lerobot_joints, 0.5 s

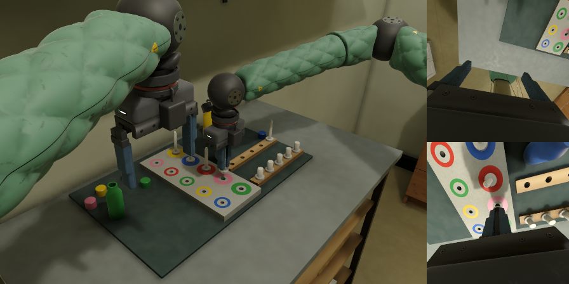R joints 101 36 -103 108 -84 81 -109, 733 -78 77, 0 0 -100, -2 -100 0, 8. L joints 118 57 -95 123 -67 97 -113, 596 239 302, 0 0 -100, 0 -100 0, 110. Torso joints 589. Base. Camera 236 523 610, 57 -64 -51, -74 -67 1
{"right_j1.pos": 100.6, "right_j2.pos": 36.2, "right_j3.pos": -102.9, "right_j4.pos": 108.0, "right_j5.pos": -84.3, "right_j6.pos": 80.8, "right_j7.pos": -108.5, "right_grip.pos": 7, "left_j1.pos": 117.9, "left_j2.pos": 57.2, "left_j3.pos": -94.8, "left_j4.pos": 123.1, "left_j5.pos": -67.5, "left_j6.pos": 97.3, "left_j7.pos": -113.3, "left_grip.pos": 100, "t1.pos": 589.2, "forward.pos": 0.0, "left.pos": 0.0, "turn_left.pos": 0.0}

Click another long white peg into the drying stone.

{"right_j1.pos": 99.2, "right_j2.pos": 36.1, "right_j3.pos": -103.5, "right_j4.pos": 108.0, "right_j5.pos": -85.7, "right_j6.pos": 79.9, "right_j7.pos": -108.3, "right_grip.pos": 0, "left_j1.pos": 117.9, "left_j2.pos": 57.2, "left_j3.pos": -94.8, "left_j4.pos": 123.1, "left_j5.pos": -67.5, "left_j6.pos": 97.3, "left_j7.pos": -113.3, "left_grip.pos": 100, "t1.pos": 589.3, "forward.pos": 0.0, "left.pos": 0.0, "turn_left.pos": 0.0}
